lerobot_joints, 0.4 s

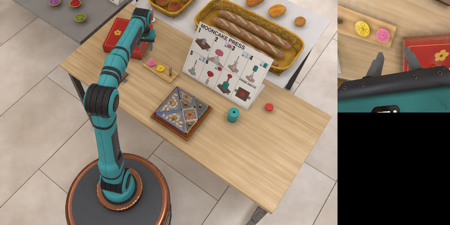R joints -1 7 97 -1 76 -7, 726 11 112, 0 -1 -100, -14 99 -1, 50. Base. Camera -411 -443 1536, 47 14 -87, 25 -97 -2
{"j1.pos": -1.2, "j2.pos": 7.1, "j3.pos": 96.6, "j4.pos": -0.6, "j5.pos": 76.1, "j6.pos": -6.5, "grip.pos": 45, "forward.pos": 0.0, "left.pos": 0.0, "turn_left.pos": 0.0}

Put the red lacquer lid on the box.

{"j1.pos": -8.5, "j2.pos": 14.8, "j3.pos": 86.9, "j4.pos": -0.3, "j5.pos": 78.0, "j6.pos": 0.7, "grip.pos": 45, "forward.pos": -0.1, "left.pos": -0.1, "turn_left.pos": 0.0}
